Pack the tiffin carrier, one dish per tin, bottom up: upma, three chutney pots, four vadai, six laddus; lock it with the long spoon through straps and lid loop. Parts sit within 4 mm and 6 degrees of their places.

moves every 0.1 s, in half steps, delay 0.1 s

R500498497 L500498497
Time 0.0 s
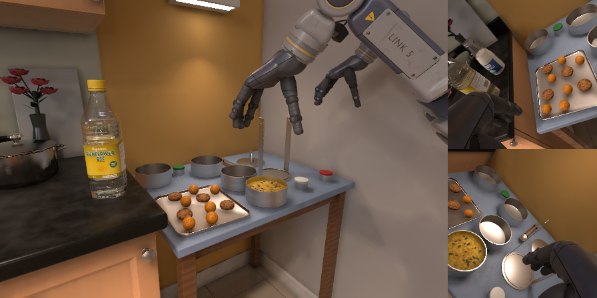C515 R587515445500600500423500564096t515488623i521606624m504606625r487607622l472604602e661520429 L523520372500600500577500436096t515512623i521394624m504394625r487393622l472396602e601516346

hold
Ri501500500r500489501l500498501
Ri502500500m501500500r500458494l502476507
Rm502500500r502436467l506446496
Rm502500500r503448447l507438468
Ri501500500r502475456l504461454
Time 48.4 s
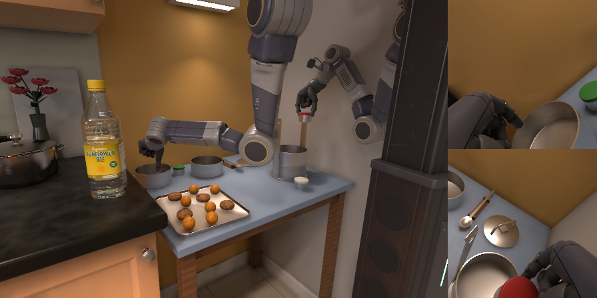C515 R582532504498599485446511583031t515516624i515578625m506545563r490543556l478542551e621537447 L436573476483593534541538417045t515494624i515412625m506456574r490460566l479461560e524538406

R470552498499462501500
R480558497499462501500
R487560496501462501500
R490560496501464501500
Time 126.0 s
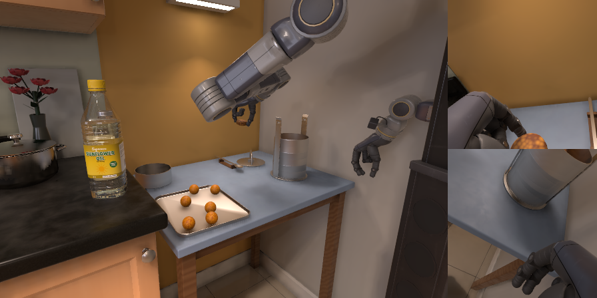C515 R620574449508599485459517590025t515526624i523567625m506567625r490540566l479539559e678528374 L521537501493595531586522455025t515482624i515428625m506456567r490458560l479460554e495511417

L584464550500524497500e530476571
L590472544499524496500e533478566
L594484537497524497500e537482562
L598494530497524497500e541488555
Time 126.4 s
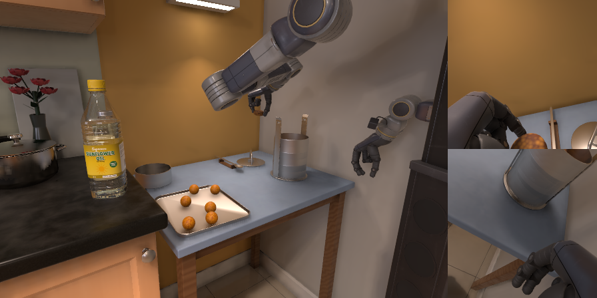C515 R621574449508599485459517590025t515526624i523567625m506567625r490540566l479539559e678528374 L540529512501595531578519440025t515482624i515428625m506456567r490458560l479460554e501505433

L601510519497524494500e544498543
L600522509497522494500m500501501e543504533
L596536502496522496500t500495499e542510526
L590548502494524494500e539514518
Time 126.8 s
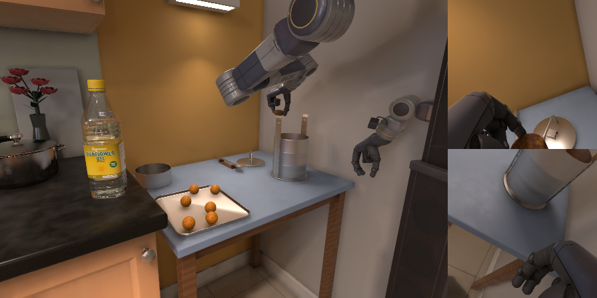C515 R621574449508599485459517590025t515526624i523567625m506567625r490540566l479539559e678528374 L562531517509596527566515427025t515482624i515428625m506456567r490458560l479460554e510504443

L576562501494522494500e532518508
L559570498493518496500e527522499
L534564498496510496500e517522495
L514548497497504497500e507516493
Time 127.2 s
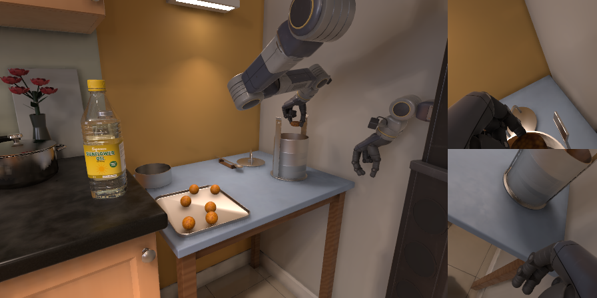C515 R621574449508599485459517589025t515526624i523567625m506567625r490540566l479539559e678528374 L579544518516597520554509416024t515482624i515428625m506457568r490458560l479460554e518508445

L503526497
hold
hold
hold
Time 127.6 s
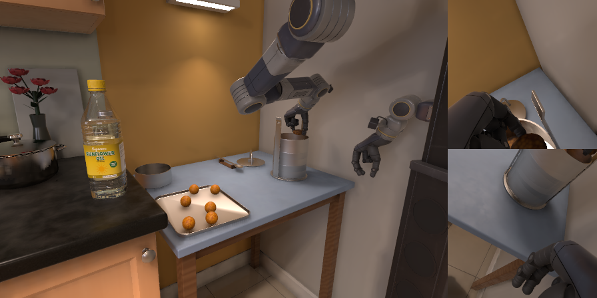C515 R621574449508599485459517590025t515526624i523567625m506567625r490540566l479539559e678528374 L581551518517597518553507415024t515482624i515428625m506457568r490458560l479460554e519510444

hold
hold
hold
L499498496
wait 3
L500522500
